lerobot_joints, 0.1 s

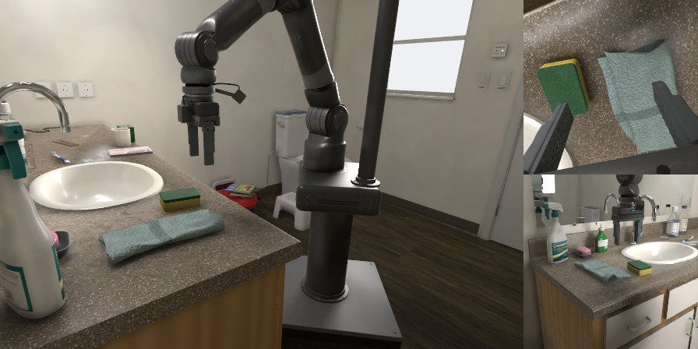R joints -44 24 16 100 -8 57 23, 360 462 964, 0 0 -100, -64 77 0, 80. Camera 135 1127 1139, 12 -95 -30, -99 -13 2
{"j1.pos": -43.6, "j2.pos": 23.5, "j3.pos": 15.9, "j4.pos": 100.2, "j5.pos": -7.6, "j6.pos": 57.3, "j7.pos": 22.6, "grip.pos": 72}

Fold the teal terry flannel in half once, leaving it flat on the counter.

{"done": true}
